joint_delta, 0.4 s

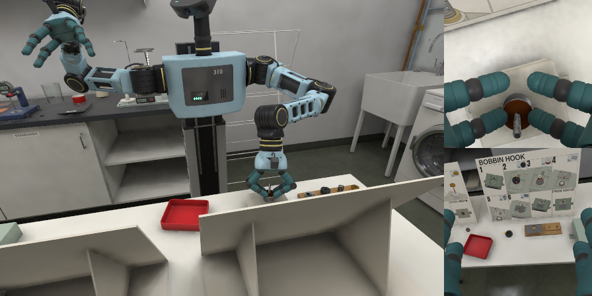R joints 97 120 -34 129 -66 81 -62, 316 -404 445, 86 1 -51, -7 -99 -14, 112, tips 19 -66 131, 19 66 131, -19 66 131, -19 -66 131. L joints 74 30 -79 94 -118 79 -46, 556 64 62, 35 -12 -93, -33 -94 0, 12, tips 19 14 108, 19 -14 108, -19 -17 108, -19 17 108. Torso joints 676. Base. Camera 1021 -173 485, -87 20 -46, 25 97 -4

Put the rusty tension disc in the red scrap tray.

R500500501500500500500500 L506501504504505506500493t500498499i500504498m500507498r500493498
